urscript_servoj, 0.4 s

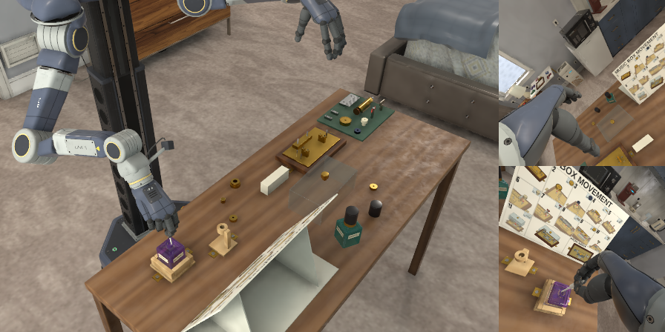R joints 59 40 -76 97 26 -70 27, 536 -226 168, 1 5 -100, 100 -1 1, 5, tips 16 37 124, 24 55 126, 6 58 125, -10 42 56, -22 42 51. L joints 50 97 -52 89 73 -98 33, 538 256 509, -1 0 -100, -100 0 1, 96, tips 15 12 123, 21 -106 124, 4 -106 125, -13 -107 122, -28 -104 102. Torso joints 674. Base. Camera 1295 -602 1091, -57 49 -66, 65 76 0
servoj([1.0213, 0.7045, -1.3177, 1.6998, 0.4583, -1.2212, 0.4715]) # right
rq_move(243) # right
set_thumb([0.016, 0.037, 0.124]) # right
set_index([0.024, 0.055, 0.126]) # right
set_middle([0.006, 0.058, 0.125]) # right
set_ring([-0.010, 0.042, 0.056]) # right
set_little([-0.022, 0.042, 0.051]) # right
servoj([0.8784, 1.6901, -0.9137, 1.5480, 1.2749, -1.7110, 0.5817]) # left
rq_move(0) # left
set_thumb([0.015, 0.012, 0.123]) # left
set_index([0.021, -0.106, 0.124]) # left
set_middle([0.004, -0.106, 0.125]) # left
set_ring([-0.013, -0.107, 0.122]) # left
set_little([-0.028, -0.104, 0.102]) # left
set_torso([0.674])
set_base([0.000, 0.000, 0.0000])

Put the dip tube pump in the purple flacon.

servoj([1.0386, 0.6882, -1.3350, 1.7188, 0.4275, -1.2145, 0.4735]) # right
rq_move(255) # right
set_thumb([0.016, 0.049, 0.120]) # right
set_index([0.023, 0.049, 0.123]) # right
set_middle([0.006, 0.051, 0.123]) # right
set_ring([-0.011, 0.042, 0.056]) # right
servoj([0.8804, 1.6896, -0.9123, 1.5545, 1.2755, -1.7129, 0.5854]) # left
set_torso([0.675])
set_base([0.000, 0.000, -0.0002])
